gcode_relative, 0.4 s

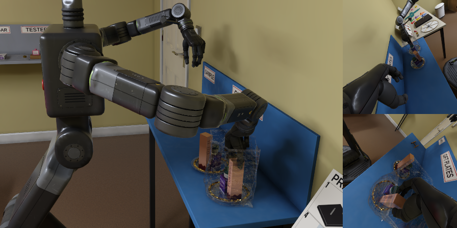R 462 -236 131, 10 -16 -98, 0 99 -16, 36, tips 15 20 125, 24 72 126, 6 71 125, -10 41 59, -22 40 54. L 454 281 342, 0 0 -100, -34 94 0, 41, tips 15 -19 124, 24 -75 126, 6 -75 125, -10 -41 66, -22 -39 59. Base. Camera 33 -1186 648, 21 92 -33, 98 -22 1

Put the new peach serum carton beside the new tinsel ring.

T1 G91 G1 X-0.3 Y0.3 Z11.7 A0.0 B0.0 C0.0 S38.9
T1 M100 (ring) 0.1 0.2 1.5
T1 M100 (little) -0.5 0.3 2.9
T2 G91 G1 X0.0 Y0.0 Z0.0 A0.0 B0.0 C0.0 S41.6
